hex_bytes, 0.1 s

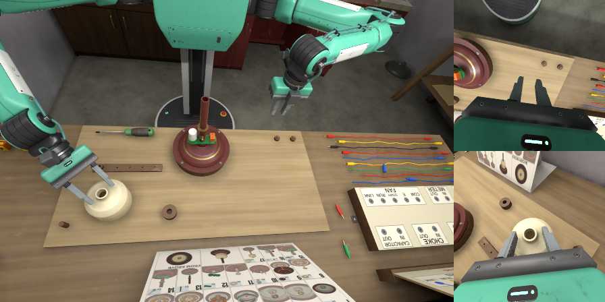R -262 586 185, 57 70 -43, -60 0 -80, 54. L 247 501 460, 0 100 -1, 100 0 10, 26. Base. Camera 694, 13 86 50, 99 -15 0

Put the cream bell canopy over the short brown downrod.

7FE80080C80080080082F800800800800800800C3C800800800
